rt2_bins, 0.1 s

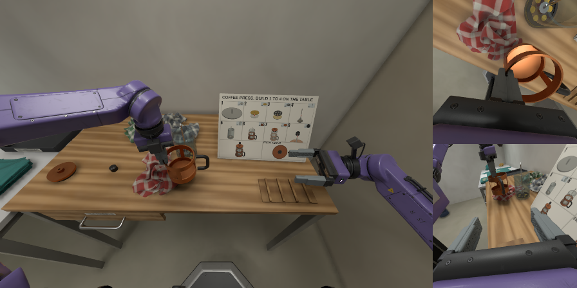R 412 -257 1025, 17 97 -18, 98 -18 0, 94. L 436 177 1028, 0 1 -100, 28 -96 -1, 3. Base. Head 0 45. Camera 132 0 1404, 71 0 -71, 0 -100 0

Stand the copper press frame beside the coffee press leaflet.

0 128 128 128 128 128 128 0 127 116 125 128 128 133 254 128 128 128 128 128
